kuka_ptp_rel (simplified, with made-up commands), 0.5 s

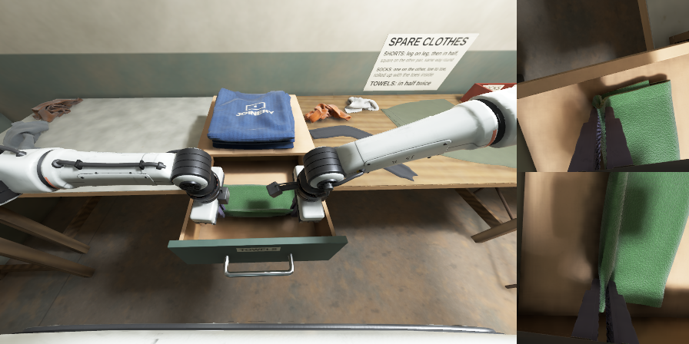R joints 105 29 -123 119 -104 61 2, 410 -113 854, 20 1 -98, 98 3 20, 9. L joints 80 37 -96 120 65 -83 172, 406 116 855, 21 0 -98, 98 -7 20, 8. Torso joints 367. Base. Head 0 49. Camera 148 0 1333, 66 0 -75, 0 -100 0

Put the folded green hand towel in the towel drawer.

R: PTP_REL {A1 -0.29, A2 0.52, A3 0.75, A4 -0.85, A5 4.52, A6 0.40, A7 -2.97}
R: GRIP(50.3)
L: PTP_REL {A1 -0.12, A2 -0.12, A3 0.83, A4 -0.85, A5 3.86, A6 -0.54, A7 -1.22}
L: GRIP(50.9)
